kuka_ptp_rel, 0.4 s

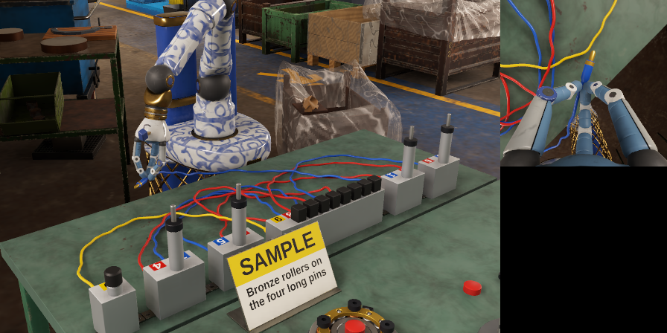R joints 16 26 -45 109 23 38 94, 340 -406 106, 9 -27 -96, -97 -23 -3, 0, tips 0 -12 147, 6 4 148, -2 4 143. Torso joints 505. Base. Camera 1649 -1074 764, -72 56 -40, 61 79 -1

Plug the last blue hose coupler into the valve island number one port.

PTP_REL {A1 -14.42, A2 -10.72, A3 -1.14, A4 9.67, A5 -8.12, A6 -3.65, A7 3.48}
GRIP(63.2)
SET_thumb({thumb_x 0.0, thumb_y 7.7, thumb_z -11.1})
SET_index({index_x -5.6, index_y -3.1, index_z -19.6})
SET_middle({middle_x 5.5, middle_y -3.5, middle_z -17.1})
